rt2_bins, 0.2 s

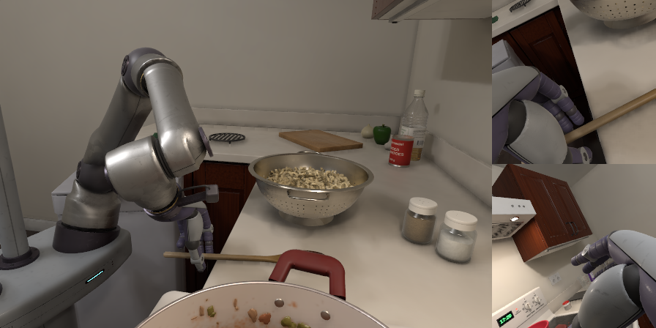R 301 -215 313, 97 13 -21, 22 -86 46, 106, tips 16 -12 136, 28 115 137, 5 116 138, -18 116 134. L 444 95 -5, 18 9 -98, 42 -91 -1, 28, tips 16 -29 137, 24 -74 138, 5 -74 138, -11 -30 88. Camera 763 -342 342, -45 85 -29, 88 47 2

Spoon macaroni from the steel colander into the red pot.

0 128 128 128 128 128 128 0 128 128 128 128 128 128 128 128 128 128 128 128 128 128 127 128 128 128 187 128 128 128 128 128 128 128 128 128 128 128 128
